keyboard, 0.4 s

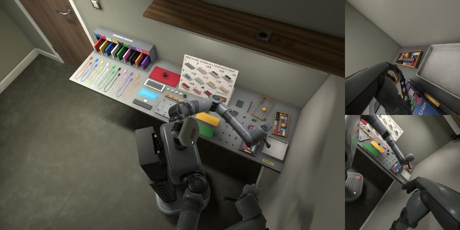R 236 1124 159, 1 97 -24, 50 21 84, 96, tips 17 -13 122, 29 106 123, 6 107 125, -18 107 121. L 460 1433 620, -11 98 18, -76 3 -65, 39, tips 16 -9 116, 27 -83 117, 6 -45 64, -14 -43 56. Base. Camera 2304, -7 88 47, 100 8 0

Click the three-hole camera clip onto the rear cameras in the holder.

L> a38 f17 s39 e12 x16
